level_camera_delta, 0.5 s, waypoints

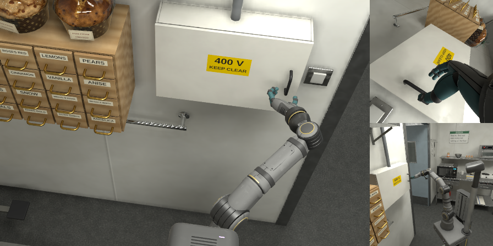R 360 1209 968, 37 33 87, -92 0 39, 50, tips 13 9 105, 18 70 106, 3 71 105. Camera 2549, 3 82 58, 100 -4 0

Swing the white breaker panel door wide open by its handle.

R508505520500500499491t500504500i500496500m500495500
